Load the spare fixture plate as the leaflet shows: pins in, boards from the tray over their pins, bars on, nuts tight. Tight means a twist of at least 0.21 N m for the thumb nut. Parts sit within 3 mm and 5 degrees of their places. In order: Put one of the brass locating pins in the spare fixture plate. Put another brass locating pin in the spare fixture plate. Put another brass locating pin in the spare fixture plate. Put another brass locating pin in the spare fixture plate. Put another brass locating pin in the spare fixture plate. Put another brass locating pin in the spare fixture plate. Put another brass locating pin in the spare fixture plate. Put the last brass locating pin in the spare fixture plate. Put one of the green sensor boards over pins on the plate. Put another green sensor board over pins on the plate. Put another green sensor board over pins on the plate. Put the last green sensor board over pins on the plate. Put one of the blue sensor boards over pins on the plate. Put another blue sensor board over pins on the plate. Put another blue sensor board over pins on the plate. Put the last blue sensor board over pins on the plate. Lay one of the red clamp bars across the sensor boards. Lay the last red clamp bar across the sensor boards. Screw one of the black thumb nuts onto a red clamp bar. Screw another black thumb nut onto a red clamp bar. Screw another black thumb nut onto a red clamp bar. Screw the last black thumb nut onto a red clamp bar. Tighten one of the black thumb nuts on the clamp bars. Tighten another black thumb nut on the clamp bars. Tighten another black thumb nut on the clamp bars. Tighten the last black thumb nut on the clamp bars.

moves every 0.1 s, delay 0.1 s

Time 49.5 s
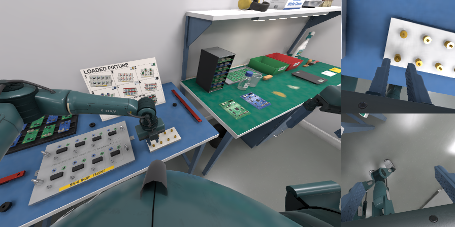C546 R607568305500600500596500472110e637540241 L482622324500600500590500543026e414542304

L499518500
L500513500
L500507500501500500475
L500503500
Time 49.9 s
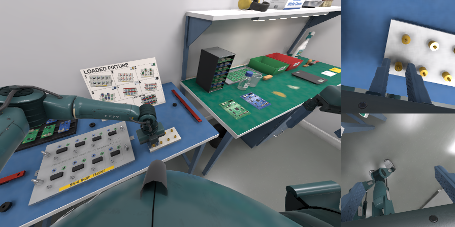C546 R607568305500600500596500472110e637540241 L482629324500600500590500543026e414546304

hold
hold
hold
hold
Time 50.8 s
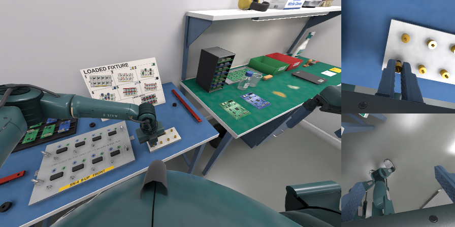C546 R607568305500600500596500472110e637540241 L481626324500600501590500544011e413544303

L455475500499497500500
L446482499500496500500
L441488499500496500500e458488466
L440492499499496500500
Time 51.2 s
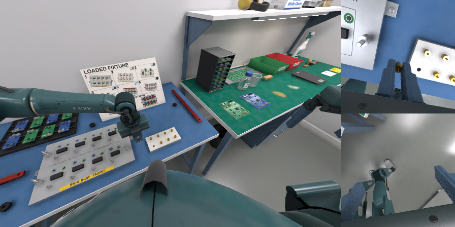C546 R607568305500600500596500472110e637540241 L463614324500600501588499548011e397537294

L440494500499497501500
L439496500500496501500
L440498500500496500500
L440499499500496500500
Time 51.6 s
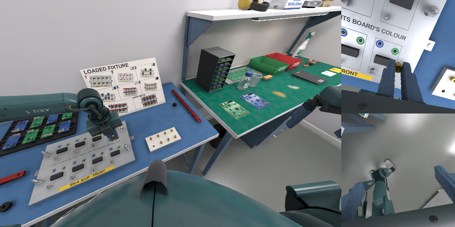C546 R607569305500600500596500472110e637540241 L436612324500600501585499553011e381535276

L439500499499496501500
L440502500499496501500e487499470
L441504500500496500500
L441504500500496500500
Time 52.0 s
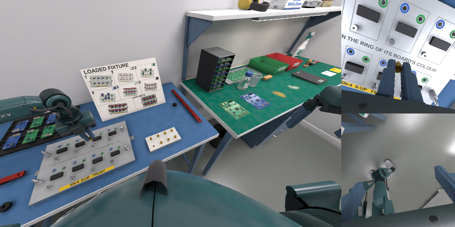C546 R607568305500600500596500472110e637540241 L410612323500600500582500558011e373536261

L440506499500496501500
L440508499500496501500
L441511500500496501500
L446514500500497501500
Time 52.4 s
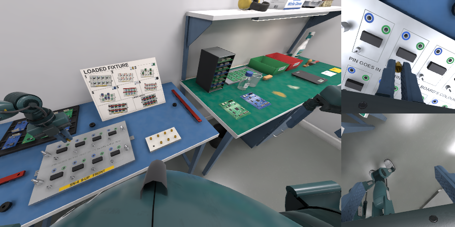C546 R607568305500600500596500472110e637540241 L383614323501600500578500563011e370538252

L461517500500498500500
L478518500
L491512500501499501500
L497504500
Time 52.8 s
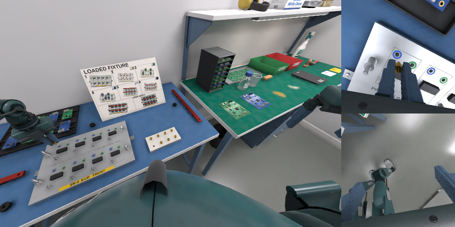C546 R607568305500600500596500472110e637540241 L366621323501600500576500565011e370540252

hold
hold
L501506501e501499504
L502511501e501498505
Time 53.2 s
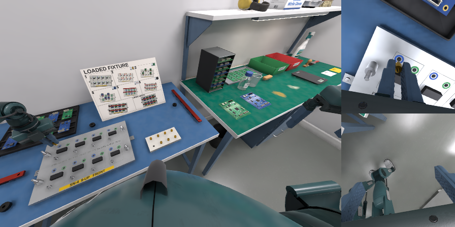C546 R607568305500600500596500472110e637540241 L365622323500600500575500566011e370540252

L501511501501501500500e501500504
L501507501e500501502
L500504500500500500500e501501502
L500503500e501502501
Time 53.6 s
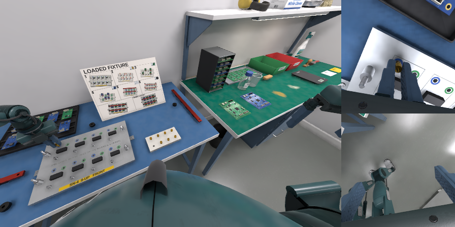C546 R607568305500600500596500472110e637540241 L365626323500600501576499565011e371540254

hold
hold
hold
hold
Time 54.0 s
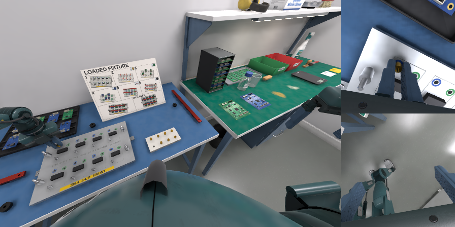C546 R607569305500600500596500472110e637540241 L365628323500600501576500565011e371542254

L500502500
L500504500
L500504500
hold
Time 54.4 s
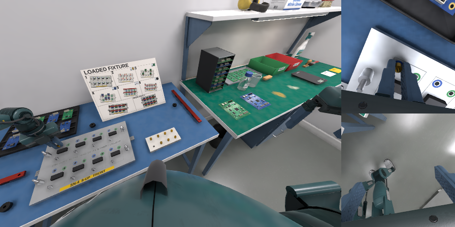C546 R607569305500600500596500472110e637540241 L365629323500600501576500565011e371542255

L500501500
L500501500500500500515
L500500500500500500511
hold
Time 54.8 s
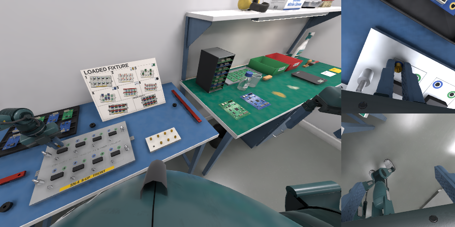C546 R607569305500600500596500472110e637540241 L365630323500600501576500565013e371542255

L500500500
L500499500
L500490500
L504481501500500500504
L521480502500501500500
